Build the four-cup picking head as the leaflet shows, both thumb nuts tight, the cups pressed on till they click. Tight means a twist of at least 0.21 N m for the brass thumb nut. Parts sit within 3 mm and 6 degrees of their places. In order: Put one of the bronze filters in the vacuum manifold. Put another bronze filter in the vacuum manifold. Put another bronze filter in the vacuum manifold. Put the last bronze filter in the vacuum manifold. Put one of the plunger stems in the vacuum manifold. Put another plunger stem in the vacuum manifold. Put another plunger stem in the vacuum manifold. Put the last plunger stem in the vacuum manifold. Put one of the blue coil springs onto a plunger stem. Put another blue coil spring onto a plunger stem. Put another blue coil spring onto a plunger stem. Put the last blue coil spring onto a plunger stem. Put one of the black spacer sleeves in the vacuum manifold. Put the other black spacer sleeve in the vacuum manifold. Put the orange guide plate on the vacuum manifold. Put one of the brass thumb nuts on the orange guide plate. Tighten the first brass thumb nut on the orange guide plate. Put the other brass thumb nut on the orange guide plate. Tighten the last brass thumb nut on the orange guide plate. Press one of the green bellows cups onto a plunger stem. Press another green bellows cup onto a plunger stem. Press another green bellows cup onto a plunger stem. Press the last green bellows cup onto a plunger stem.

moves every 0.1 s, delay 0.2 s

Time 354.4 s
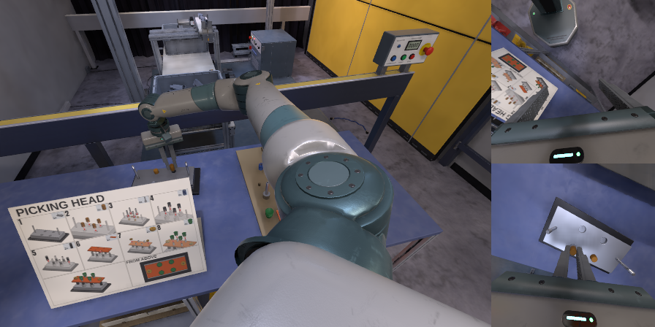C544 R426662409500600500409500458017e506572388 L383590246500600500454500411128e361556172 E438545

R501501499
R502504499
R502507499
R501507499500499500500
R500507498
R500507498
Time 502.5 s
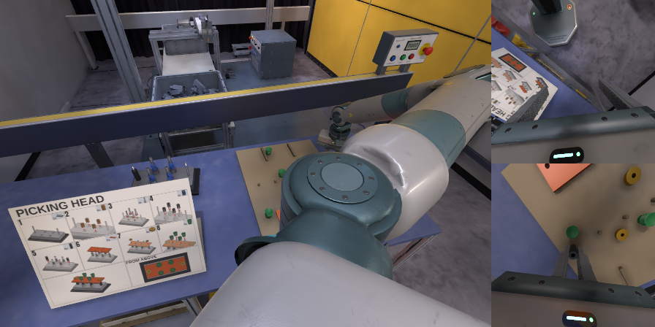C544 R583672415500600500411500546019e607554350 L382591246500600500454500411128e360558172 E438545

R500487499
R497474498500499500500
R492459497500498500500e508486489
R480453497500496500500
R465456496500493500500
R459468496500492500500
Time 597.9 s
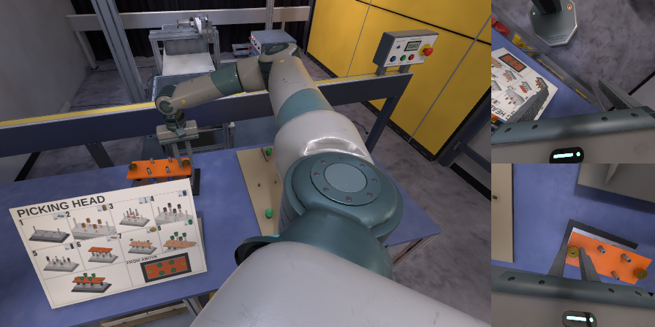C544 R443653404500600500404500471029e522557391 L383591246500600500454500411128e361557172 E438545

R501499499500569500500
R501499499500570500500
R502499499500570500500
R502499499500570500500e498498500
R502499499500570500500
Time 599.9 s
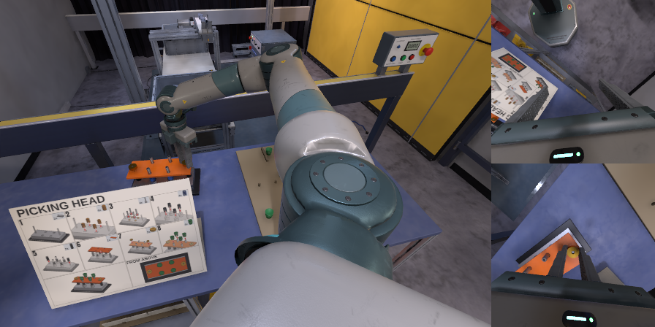C544 R443653404499600500571500430029e523558391 L383591246500600500454500411128e361557172 E438545

R501499498500525500500
hold
hold
hold
hold
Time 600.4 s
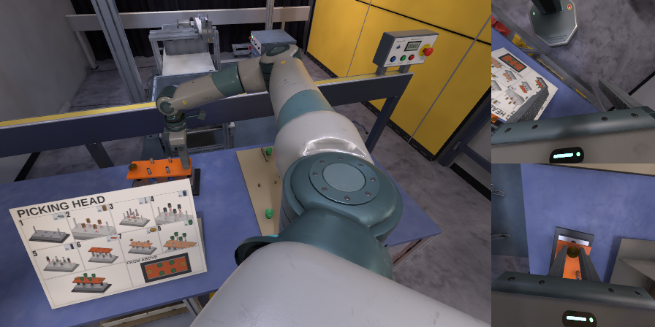C544 R443654404500600500517500401029e523558391 L383592246500600500454500411128e361557172 E438545

R500499498500500500514
R500499498500500500509
hold
R500498499
R500498499500488500500
R501498499500466500500
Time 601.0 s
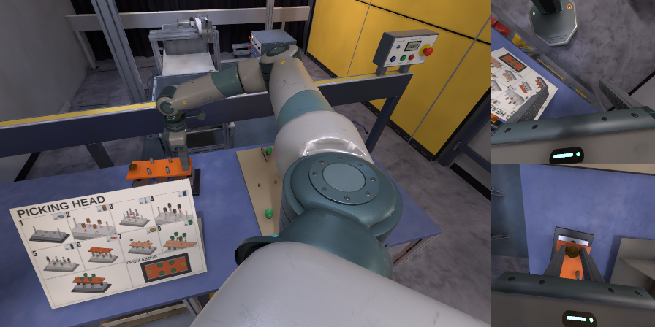C544 R443654403500600500517500401038e523558391 L383591246500600500454500411128e361557172 E438545

R501498499500446500500e497499500
R501498499500435500500
R500498499500431500500
R500499498500430500500
R500499499500430500500e495499500
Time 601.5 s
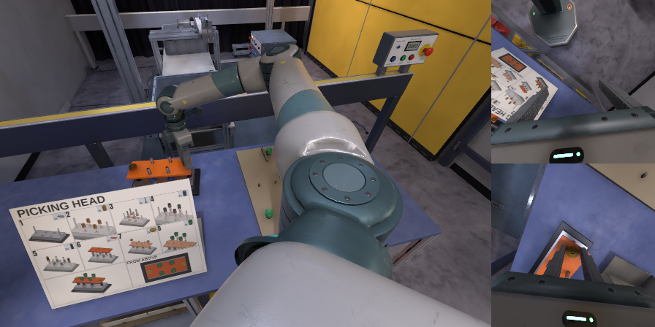C544 R443654404500600500563500422038e523558391 L383591246500600500454500411128e361557172 E438545

R501499499500430500500
R500498499500431501500
R501498498500431501500
R501498499500431501500e498499500
R501499499501430500500
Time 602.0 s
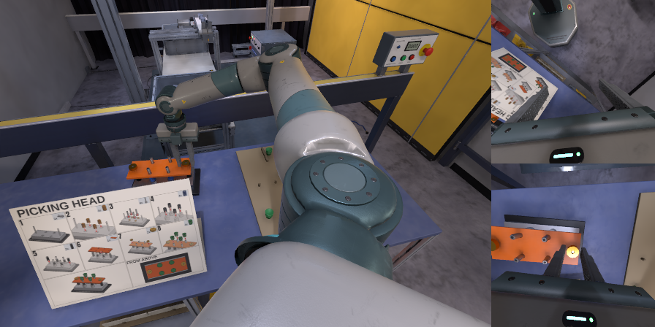C544 R443654404500600499599500514038e523557391 L383591246500600500454500411128e361557172 E438545

R500499499501430500500
R500499498500430500500
R500498498500430500500e496499500
R501498499500431500500
R501498499500431500500
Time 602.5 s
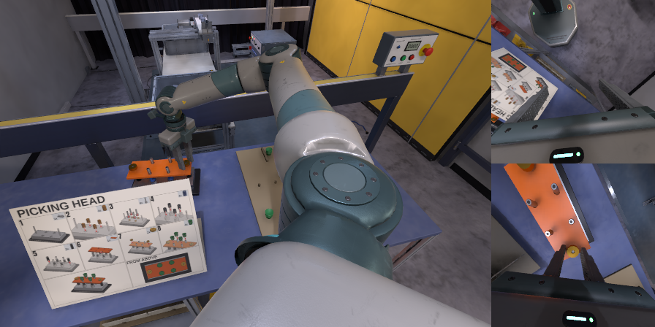C544 R443654404500600500539500592038e523558391 L383591246500600500454500411128e361557172 E438545

R500498499500431500500
R500499499500430500500
R500499499500430500500e496499500
R501499498500430500500
R501498498500431500500
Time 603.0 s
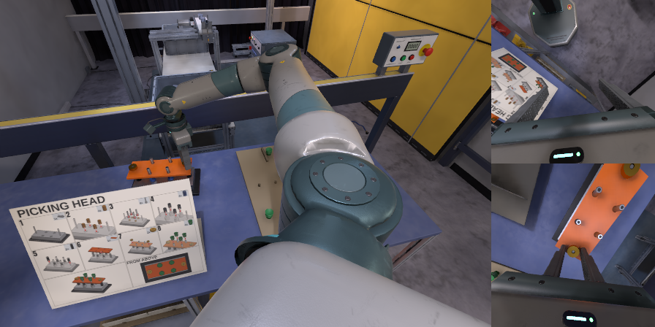C544 R443654404500600500442500581038e523558391 L383592246500600500454500411128e361557172 E438545

R501498498500431500500
R501499499500431500500e496500500
R500499499500430500500
R500499499500430500500
R500498499500430500500
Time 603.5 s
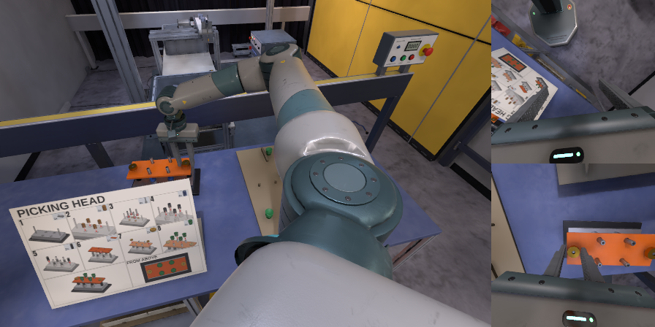C544 R443654404500600500400500492038e523557391 L383591246500600500454500411128e361557172 E438545

R501498499500430500500e497499500
R501498499500443500500
R501499498501465500500
R500499498501485500500
hold
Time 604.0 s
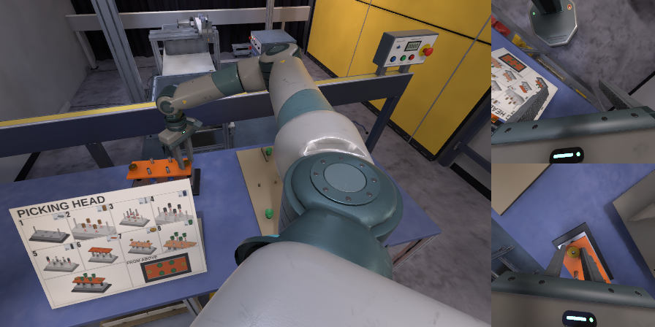C544 R443654404500600500446500416038e523557391 L383592246500600500454500411128e361557172 E438545

hold
hold
R501498499500500500462
hold
hold
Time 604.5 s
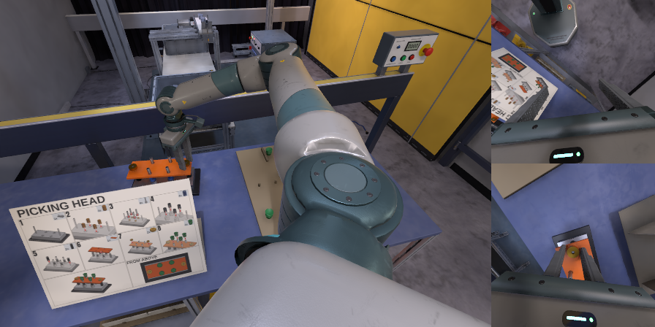C544 R443654404500600500465500406038e523557391 L383591246500600500454500411128e361557172 E438545

hold
R500498499500504500500
R500498499500523500500
R500498499500545500500
R501498499500561500500e497501500
R501498499500567500500
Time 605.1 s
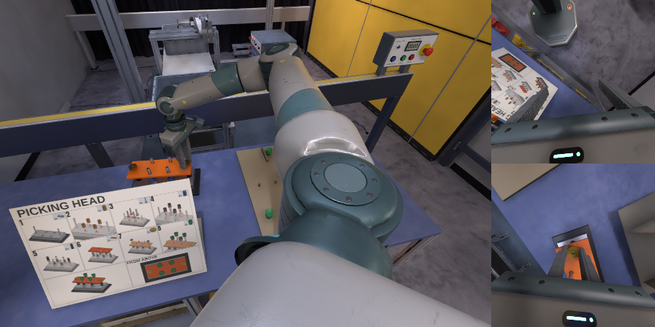C544 R443654404500600500463500407029e523557391 L383591246500600500454500411128e361557172 E438545

R501498499500569500500
R501498499500570500500e496500500
R501498499500570500500
R501499499500570500500
R501499499500569500500e496499500
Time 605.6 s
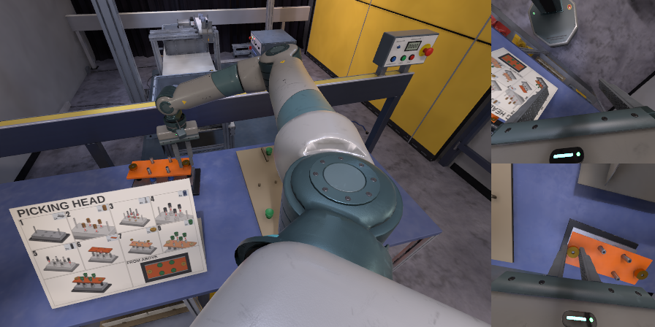C544 R443654403500600500402500481029e523557391 L383591246500600500454500411128e361557172 E438545

R501499499500569500500
R501499499500570500500
R502499499500570500500
R502499499500570500500
R502499499500570499500e495499500
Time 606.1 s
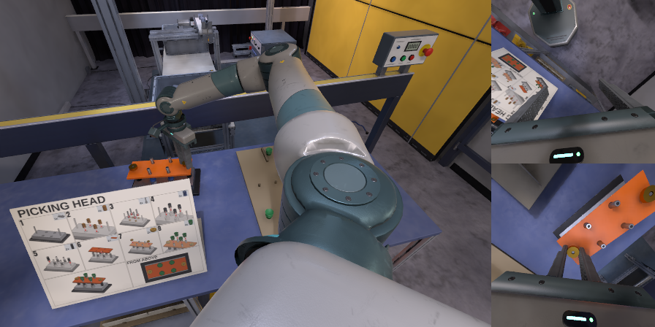C544 R443654404500600500433500574029e523557391 L383592246500600500454500411128e361557172 E438545

R502499499500570499500
R502499498500570499500
R502499498500569500500
R502499498500569500500
R502499498500569500500e497499500
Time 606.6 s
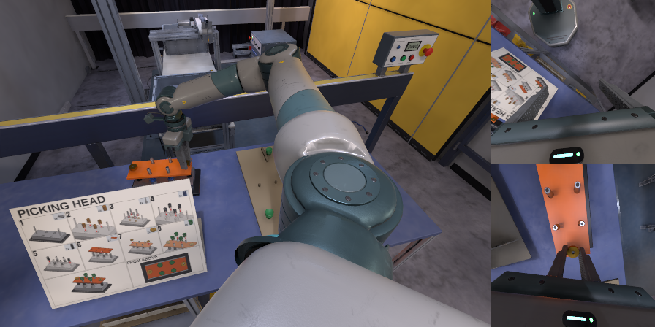C544 R443654404500600500529500596029e523557391 L383592246500600500454500411128e361557172 E438545

R502499498500570500500
R502499498500570500500
R501499498500570500500
R501499498500570500500e496500500
R501499498500570500500
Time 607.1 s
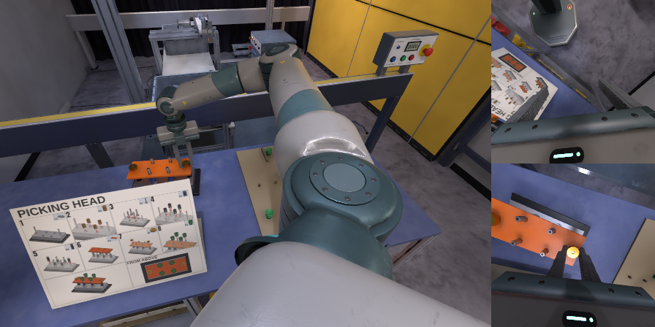C544 R443654404500600500597500525029e523558391 L383592246500600500454500411128e361558172 E438545

R501499498500569500500
R501499498500569500500
R501499498500569500500e496500500
R501499498500566500500
R501499498500547500500
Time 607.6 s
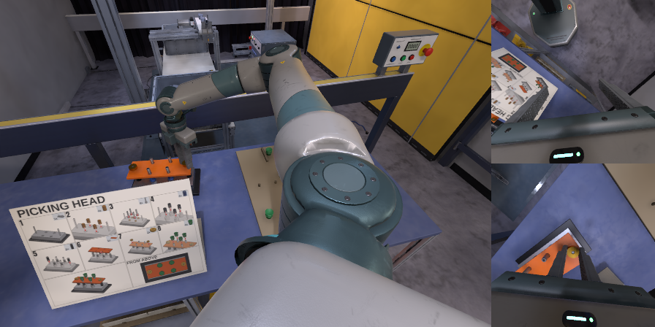C544 R443654404500600500578500437029e523558391 L383592246500600500454500411128e361557172 E438545

R501499498500525500500
hold
hold
hold
hold
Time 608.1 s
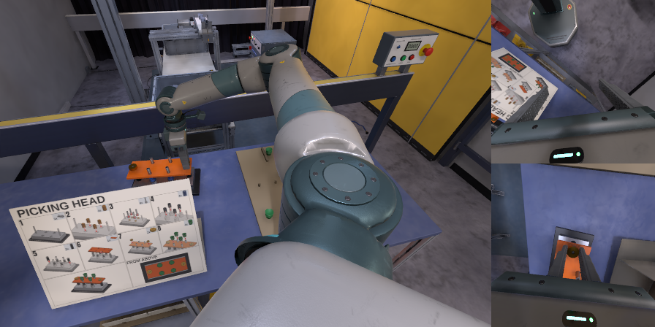C544 R443654404500600500517500402029e523558391 L383591246500600500454500411128e361557172 E438545

R500499498500500500514
R500499498500500500509
hold
R500498499
R501498499500488500500
R501498499500466500500
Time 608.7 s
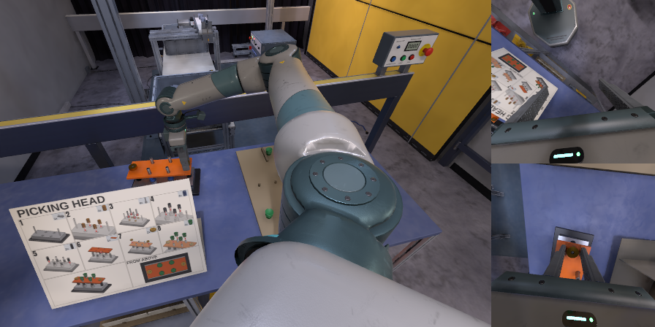C544 R443654403500600500517500401038e523558391 L383591246500600500454500411128e361557172 E438545

R501498499500446500500
R500498499500435500500e496500500
R500499499500432500500
R500499499500431501500
R501499499500430500500e497499500
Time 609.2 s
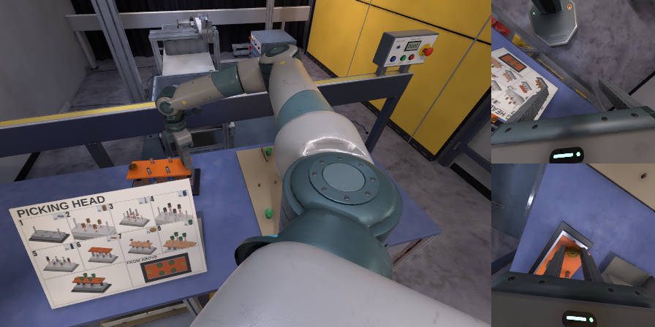C544 R443654404500600500563500422038e523558391 L383591246500600500454500411128e361557172 E438545

R501498499500430500500
R500498498500430500500
R500498498500431500500
R500499498500431501500e497500500
R501499499500430501500
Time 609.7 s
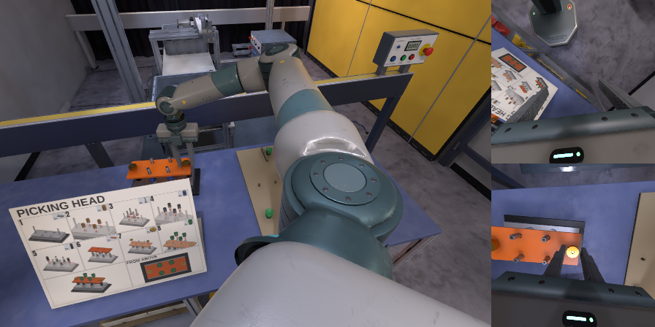C544 R443654404500600500599500514038e523557391 L383591246500600500454500411128e361557172 E438545

R501498499500430500500
R501498499500430500500
R500498499500431500500e495499500
R500499499500431500500
R500499499500430500500
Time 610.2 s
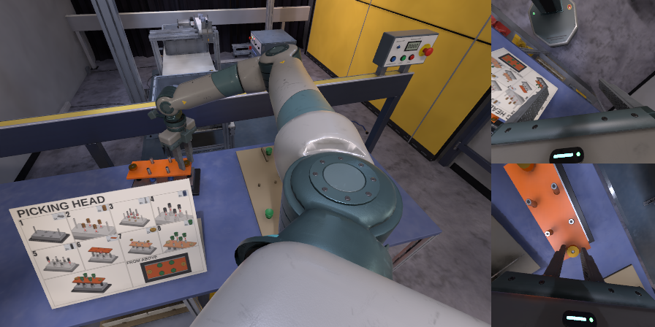C544 R443654404500600500539500592038e523558391 L383591246500600500454500411128e361557172 E438545

R501499498500430500500
R501498498500430500500e497499500
R501498498500431500500
R500498499500431500500
R500498499500431500500
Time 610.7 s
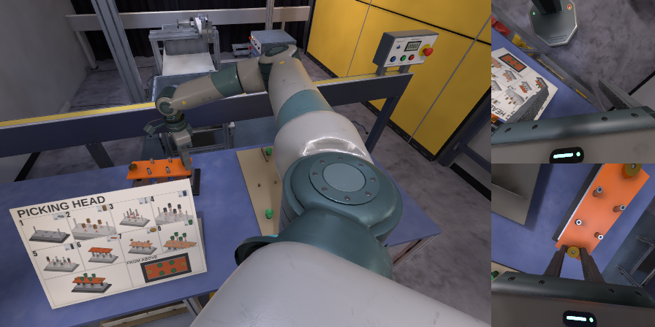C544 R443654404500600500441500581038e523558391 L383592246500600500454500411128e361557172 E438545

R500499499500430500500e496499500
R501499499500430500500
R501499499500430500500
R501499498500431500500
R501499498500431500500
